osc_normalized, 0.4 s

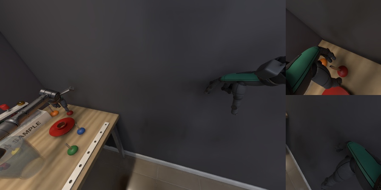R 380 -293 330, -1 0 -100, 97 26 0, 96, tips 15 -12 123, 23 106 124, 6 106 125, -10 40 66, -21 39 60. L 588 556 66, 1 -1 -100, -68 -73 0, 55, tips 15 -12 124, 24 -82 125, 7 -82 126, -10 -40 66, -22 -39 60. Base. Head 0 36. Camera 110 0 574, 78 0 -63, 0 -100 0

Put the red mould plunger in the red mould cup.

[0.000, 0.000, 0.000, 0.000, 0.000, 0.000, -1.00, 0.000, 0.000, 0.000, 0.000, 0.000, 0.000, 0.000, 0.000, 0.000, 0.000, 0.000, 0.000, 0.000, 0.000, 0.000, 0.003, 0.003, -0.225, 0.000, 0.000, 0.000, -0.15, 0.000, 0.000, 0.000, 0.000, 0.000, 0.000, 0.000, 0.000, 0.000, 0.000, 0.000, 0.000, 0.000, 0.000, 0.000, 0.000, 0.000, 0.000, 0.000, 0.000]
